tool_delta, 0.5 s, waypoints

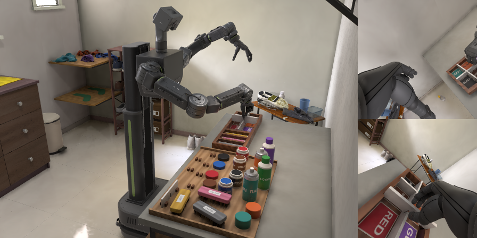R 368 656 1681, 3 100 3, 40 -4 92, 16, tips 12 25 105, 20 54 105, 6 54 105, -8 34 55, -18 34 49. L 379 389 1933, 0 100 0, -92 0 39, 81, tips 13 10 103, 18 -89 104, 3 -90 105, -11 -90 102, -24 -88 86. Base. Camera 734, 0 37 93, 100 0 0

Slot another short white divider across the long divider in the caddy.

R499487495505502500501t500500500i500500500m500500500r500500499l501499501 L500500500
